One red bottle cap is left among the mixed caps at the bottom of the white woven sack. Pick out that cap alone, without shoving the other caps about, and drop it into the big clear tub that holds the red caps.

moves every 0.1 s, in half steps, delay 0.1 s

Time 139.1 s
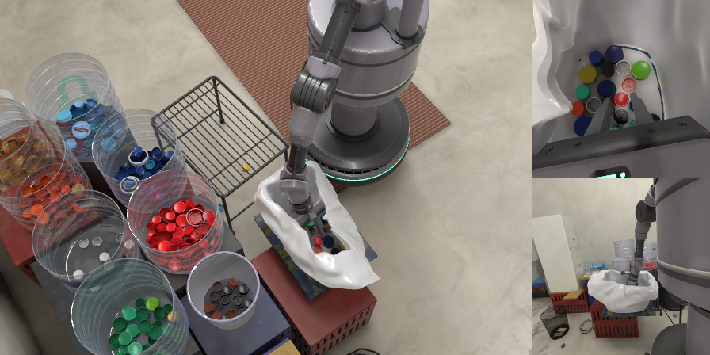C562 R518974446527591469425500434036e515838496

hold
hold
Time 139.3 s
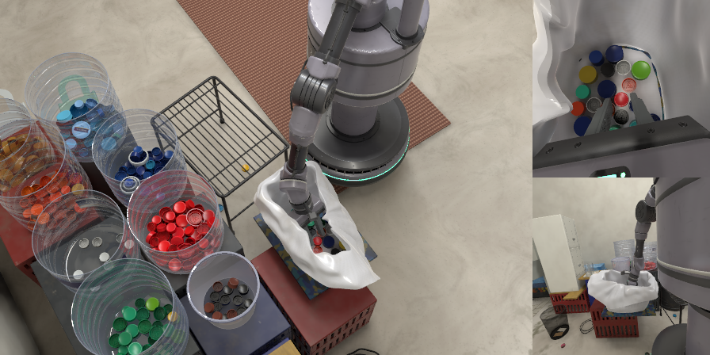C562 R518974446527591469425500434036e515838496

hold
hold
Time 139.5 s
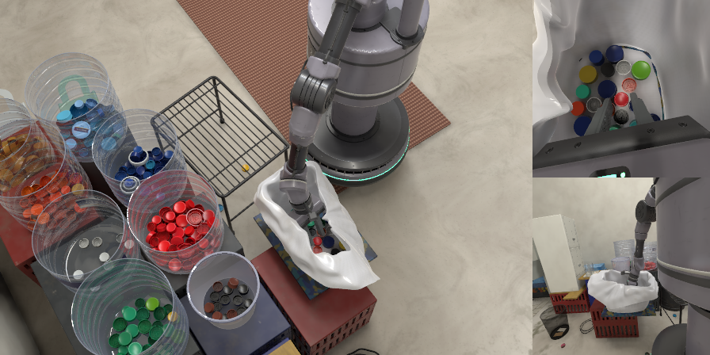C562 R518974446527591469425500434036e515838496

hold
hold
